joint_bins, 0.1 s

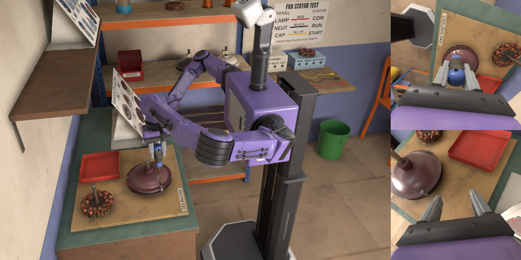R joints 93 82 64 133 41 37 23, 467 -203 87, 57 42 -71, 59 -81 0, 66. L joints 114 30 77 104 79 101 134, 450 54 223, 0 -2 -100, 100 6 0, 33. Torso joints 735. Base. Camera 510 1072 988, -17 -82 -55, -98 21 -1

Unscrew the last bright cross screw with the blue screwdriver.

128 128 128 128 128 128 128 180 130 127 126 127 130 127 82 0 128 128 128 128
